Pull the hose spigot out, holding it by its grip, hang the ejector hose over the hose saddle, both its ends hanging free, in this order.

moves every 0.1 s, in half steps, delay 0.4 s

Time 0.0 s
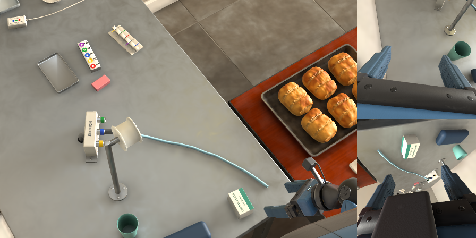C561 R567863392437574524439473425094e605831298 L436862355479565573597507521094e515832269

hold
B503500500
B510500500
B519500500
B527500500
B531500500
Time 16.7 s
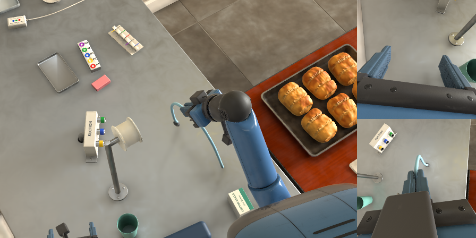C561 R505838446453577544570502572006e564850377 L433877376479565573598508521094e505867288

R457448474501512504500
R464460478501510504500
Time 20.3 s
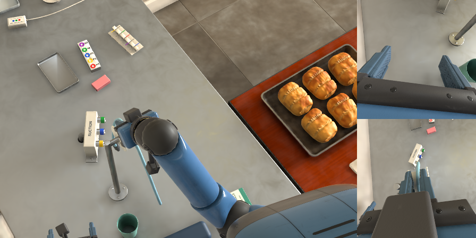C561 R469818423459573555583505555016e537837368 L433877376479565573598508521094e505867288

R577488552504500502500
R586496557504500502537
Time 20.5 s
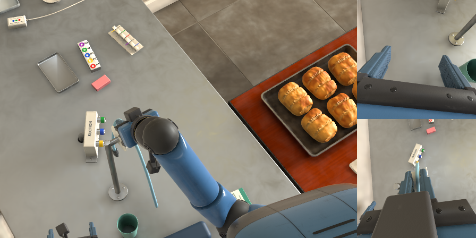C561 R471813424459573555583505555016e536835369 L433877376479565573598508521094e505867288

R582498555503500503500
R574498549503500503514
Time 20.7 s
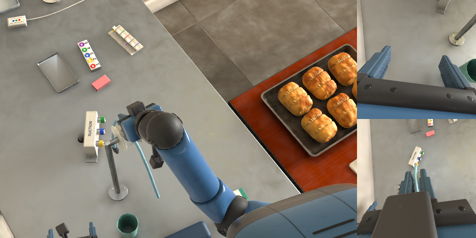C561 R474811426458572556583506555016e538835372 L433877376479565573598507521094e505867288

R558498537503500503500
R538498525
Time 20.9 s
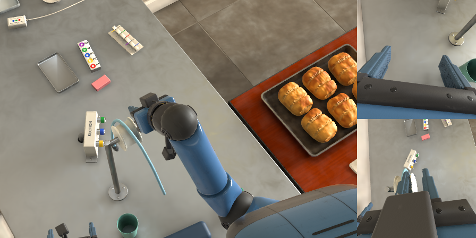C561 R483810432458571557583505555039e543837376 L433877376479565573598507521094e505867288

R519498512
hold
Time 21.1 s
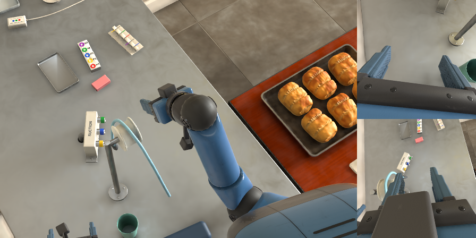C561 R492809438457570557583506555060e548839380 L433877376479565573598508521094e505867288

hold
hold
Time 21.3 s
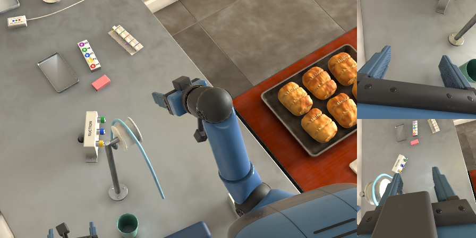C561 R498809442456569558583507555060e551840382 L433877376479565573598508521094e505867288

R500500500
hold
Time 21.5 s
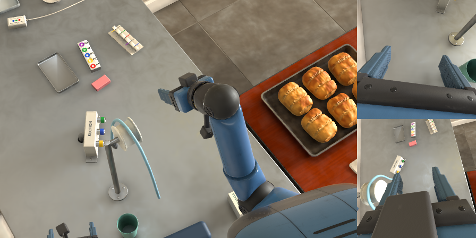C561 R500809443456569558583507555060e551840382 L433877376479565573598508521094e505867288

hold
hold
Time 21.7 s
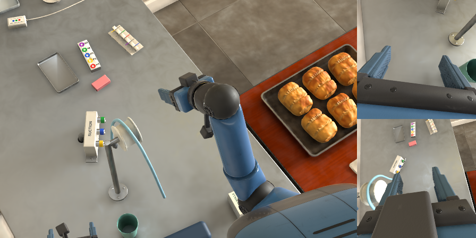C561 R500809443456569558583506555060e551840382 L433877376479565573598508521094e505867288

hold
hold
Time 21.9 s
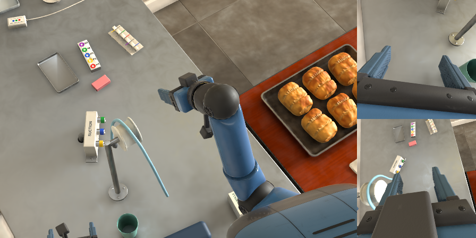C561 R500809443456569558583506555060e551840382 L433877376479565573598508521094e505867288

hold
hold
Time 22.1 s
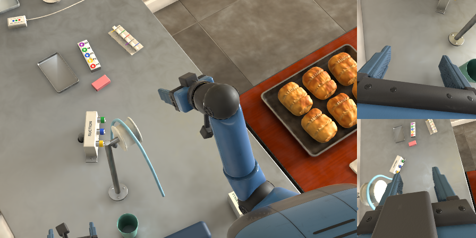C561 R500809443456569558583506555060e551840382 L433877376479565573598508521094e505867288

hold
hold
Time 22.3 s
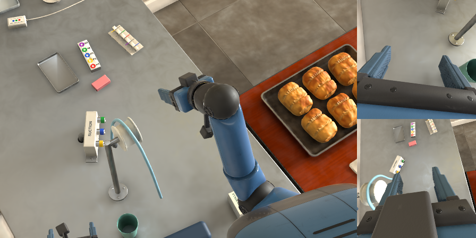C561 R500809443456569558583506555060e551840382 L433877376479565573598508521094e505867288

hold
hold
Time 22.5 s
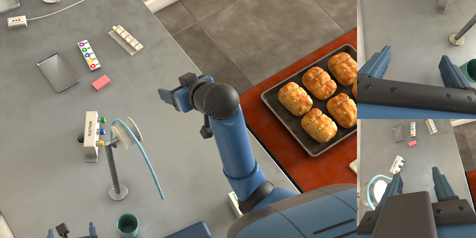C561 R500809443456569558583506555060e551840382 L433877376479565573598508521094e505867288

hold
hold
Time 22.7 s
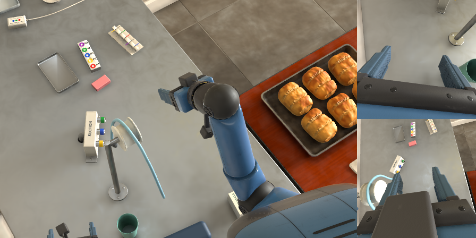C561 R500809443456569558583506555060e551840382 L433877376479565573598508521094e505867288

hold
hold
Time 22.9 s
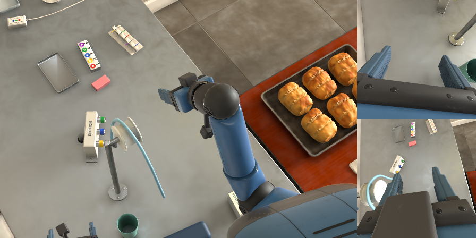C561 R500809443456569558583506555060e551840382 L433877376479565573598508521094e505867288

hold
hold
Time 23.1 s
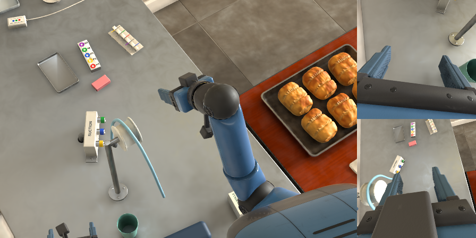C561 R500809443456569558583506555060e551840382 L433877376479565573598508521094e505867288

hold
hold
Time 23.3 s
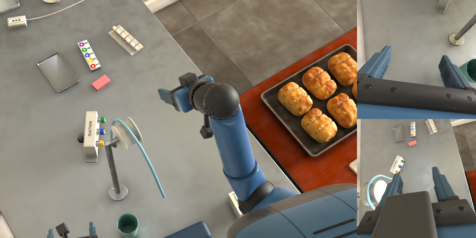C561 R500809443456569558583506555060e551840382 L433877376479565573598508521094e505867288

hold
hold
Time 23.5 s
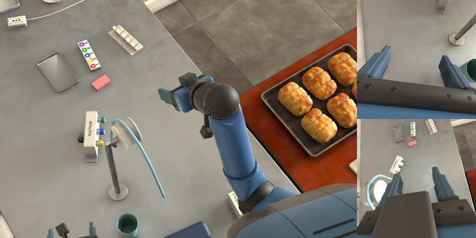C561 R500809443456569558583506555060e551840382 L433877376479565573598508521094e505867288

hold
hold
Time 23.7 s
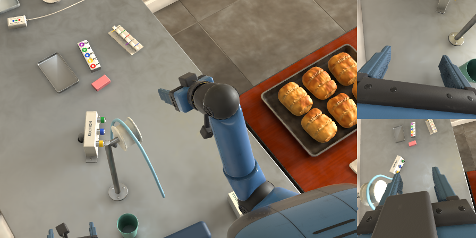C561 R500809443456569558583506555060e551840382 L433877376479565573598508521094e505867288

done
